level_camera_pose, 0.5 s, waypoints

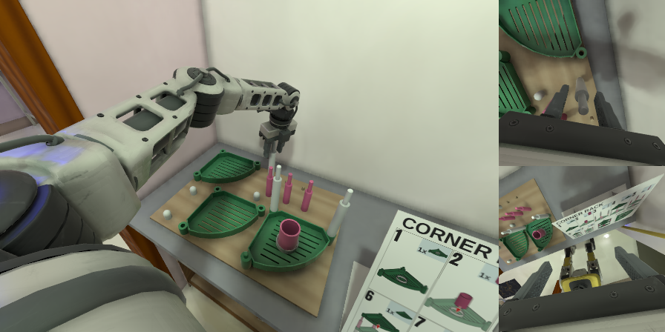R 306 44 113, 0 100 0, 76 0 -65, 110. L 83 415 587, -8 99 15, 86 0 51, 46. Base. Head 40 39. Camera 551, 0 64 77, 100 0 0
R577511278500600500576500435110 L521604397492599515586500551046 B500500500 E500500

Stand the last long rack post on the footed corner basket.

L521607397491598515586500551006
